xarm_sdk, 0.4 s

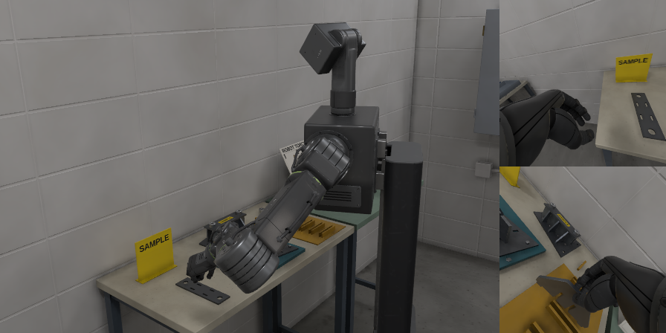R 270 -604 126, 5 -1 -100, 97 -22 5, 1, tips 13 30 104, 20 45 105, 5 43 106, -9 36 47, -18 35 43. L 401 152 190, 7 -44 -89, -98 -19 1, 14, tips 13 -26 104, 20 -52 105, 5 -52 105, -9 -33 56, -18 -33 50. Base. Camera -82 1283 870, 28 -92 -29, -96 -28 -3
right.set_servo_cartesian([270.0, -603.6, 125.5, 177.1, 0.1, 77.3])
right.set_gripper_position(14)
right.move_thumb(13.1, 30.2, 104.2)
right.move_index(19.7, 45.0, 105.2)
right.move_middle(5.1, 43.5, 106.0)
right.move_ring(-8.7, 35.6, 47.0)
right.move_little(-18.1, 35.1, 42.6)
left.set_servo_cartesian([400.6, 152.1, 190.3, 179.3, -26.5, -78.9])
left.set_gripper_position(144)
left.move_thumb(12.8, -26.0, 104.1)
left.move_index(20.1, -52.4, 105.3)
left.move_middle(5.4, -52.1, 105.2)
left.move_ring(-8.6, -33.5, 55.7)
left.move_little(-17.6, -33.0, 49.8)
base.move(0.0, 0.0, 0.0)

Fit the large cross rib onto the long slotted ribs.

right.set_servo_cartesian([291.0, -551.3, 141.7, 177.1, 0.2, 96.9])
right.set_gripper_position(0)
right.move_thumb(13.9, 43.8, 99.4)
right.move_index(18.7, 38.9, 103.0)
right.move_middle(4.6, 35.4, 101.8)
right.move_ring(-8.8, 35.8, 46.7)
right.move_little(-17.8, 35.1, 42.5)
left.set_servo_cartesian([400.4, 152.2, 190.3, 179.2, -26.7, -78.9])
left.set_gripper_position(149)
left.move_thumb(13.2, -25.8, 104.5)
left.move_index(20.0, -52.9, 105.1)
left.move_middle(5.5, -52.2, 105.1)
left.move_ring(-8.7, -33.3, 55.7)
left.move_little(-17.3, -33.1, 49.8)
base.move(0.0, -0.2, 0.0)
